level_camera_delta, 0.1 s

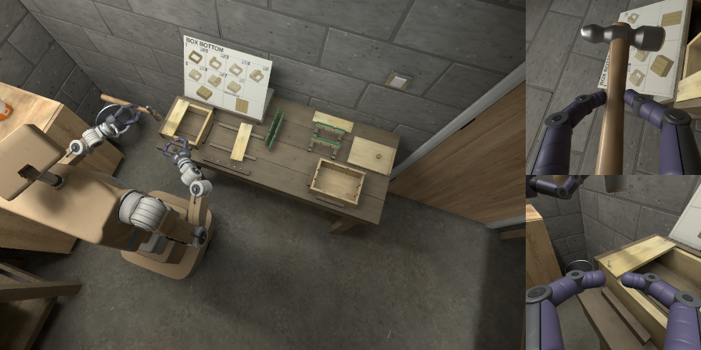R -436 1262 588, -51 24 83, 85 0 52, 15, tips 0 -16 130, 0 16 131. L -566 1154 692, 83 -16 53, 26 96 -12, 15, tips 0 19 146, 0 -13 145. Base. Camera 1385, -1 95 31, 100 1 0

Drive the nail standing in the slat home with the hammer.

R500500499t500500500i500500500 L499494500499500498485t500470485i500536478 B500500500
